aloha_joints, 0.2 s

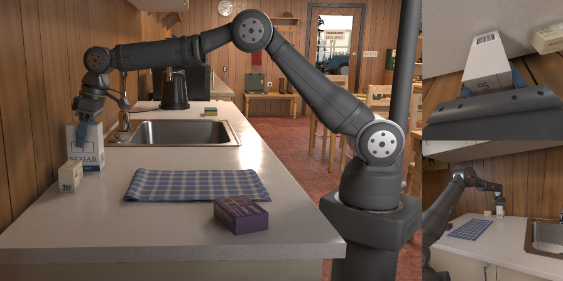R joints 53 55 42 2 69 -9, 491 -619 85, 18 -19 -97, 71 71 0, 59. Camera 1038 347 330, -72 -65 -23, -67 74 1
[0.931, 0.958, 0.728, 0.037, 1.196, -0.152, 0.54]

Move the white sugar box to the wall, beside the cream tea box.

[0.930, 0.959, 0.732, 0.038, 1.191, -0.152, 0.76]
